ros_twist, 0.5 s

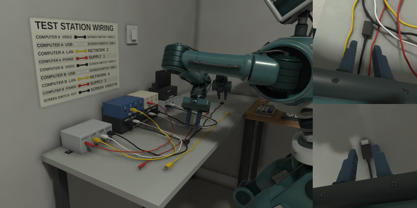R 424 -475 44, 5 -49 -87, -99 -11 0, 28. L 360 128 54, -6 51 -86, 99 10 0, 28. Base. Camera -21 1003 420, 52 -81 -27, -84 -54 1

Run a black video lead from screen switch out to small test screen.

right_twist: {linear: {x: 0.001, y: -0.004, z: -0.055}, angular: {x: 0.00, y: 0.00, z: -0.02}}
right_gripper: {position: 0.028}
left_twist: {linear: {x: 0.000, y: 0.000, z: 0.000}, angular: {x: 0.00, y: 0.00, z: 0.00}}
left_gripper: {position: 0.028}
cmd_vel: {linear: {x: 0.000, y: 0.000}, angular: {z: 0.000}}
